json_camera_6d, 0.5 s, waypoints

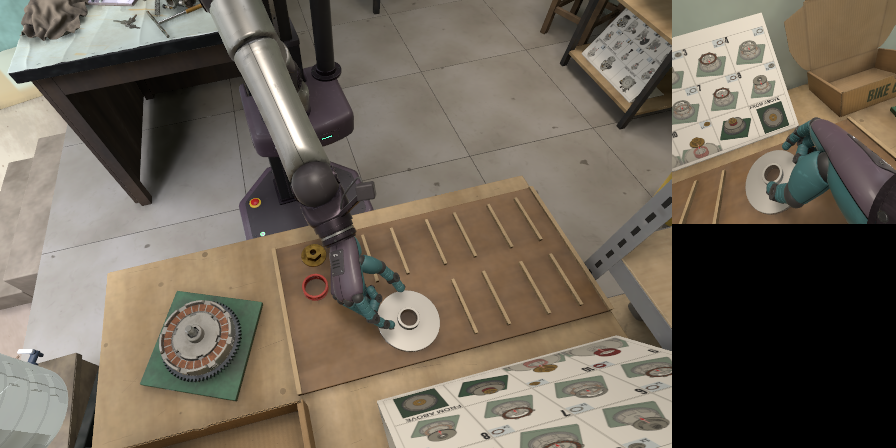R 95 133 645, 76 53 38, -32 81 -49, 33, tips 15 14 124, 15 80 125, 6 43 74, -10 40 66, -21 39 60. Camera 689, -6 -53 -84
{"arm": {"position": [0.095, 0.133, 0.645], "rotation": [0.567, -0.250, -0.785, -0.324, 0.808, -0.491], "gripper": 0.033, "thumb": [0.015, 0.014, 0.124], "index": [0.015, 0.080, 0.125], "middle": [0.006, 0.043, 0.074], "ring": [-0.010, 0.040, 0.066], "little": [-0.021, 0.039, 0.060]}}

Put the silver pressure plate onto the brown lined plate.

{"arm": {"position": [0.123, 0.160, 0.672], "rotation": [0.564, -0.250, -0.787, -0.319, 0.813, -0.486], "gripper": 0.033, "thumb": [0.015, 0.014, 0.125], "index": [0.015, 0.080, 0.125], "middle": [0.006, 0.043, 0.074], "ring": [-0.010, 0.040, 0.067], "little": [-0.021, 0.039, 0.060]}}
